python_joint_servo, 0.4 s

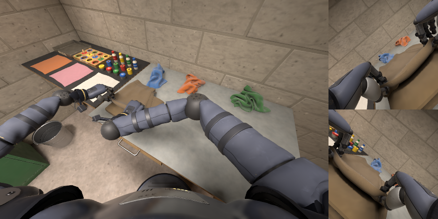R joints 73 -16 -103 86 18 -115 114, 482 142 885, 43 -15 -89, 84 -27 46, 3, tips 13 34 124, 21 51 126, 7 53 127, -13 48 122, -28 49 109. L joints 32 67 -42 94 114 -31 -51, 580 311 885, 34 -29 -90, -66 61 -44, 2, tips 17 -32 124, 22 -49 125, 4 -50 124, -13 -47 122, -28 -88 110. Torso joints 661. Base. Head 0 53. Camera 125 1 1364, 61 0 -80, 0 -100 0
right.servo_j([1.267, -0.282, -1.798, 1.499, 0.307, -2.011, 1.992])
right.gripper.move(0.003)
right.move_thumb(0.013, 0.034, 0.124)
right.move_index(0.021, 0.051, 0.126)
right.move_middle(0.007, 0.053, 0.127)
right.move_ring(-0.013, 0.048, 0.122)
right.move_little(-0.028, 0.049, 0.109)
left.servo_j([0.566, 1.171, -0.729, 1.638, 1.989, -0.535, -0.893])
left.gripper.move(0.002)
left.move_thumb(0.017, -0.032, 0.124)
left.move_index(0.022, -0.049, 0.125)
left.move_middle(0.004, -0.050, 0.124)
left.move_ring(-0.013, -0.047, 0.122)
left.move_little(-0.028, -0.088, 0.110)
torso.move(0.661)
base.move(0.000, 0.000, 0.000)
head.move(0.000, 0.919)

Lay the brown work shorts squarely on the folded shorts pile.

right.servo_j([1.176, -0.317, -1.792, 1.470, 0.282, -2.011, 2.008])
right.gripper.move(0.000)
right.move_thumb(0.020, 0.068, 0.108)
right.move_index(0.019, 0.029, 0.116)
right.move_middle(0.005, 0.041, 0.120)
right.move_ring(-0.013, 0.047, 0.122)
right.move_little(-0.028, 0.050, 0.109)
left.servo_j([0.494, 1.222, -0.733, 1.656, 2.020, -0.529, -0.922])
left.gripper.move(0.000)
left.move_thumb(0.019, -0.062, 0.110)
left.move_index(0.019, -0.029, 0.115)
left.move_middle(0.005, -0.044, 0.120)
left.move_ring(-0.012, -0.047, 0.122)
left.move_little(-0.027, -0.088, 0.110)
head.move(-0.001, 0.919)
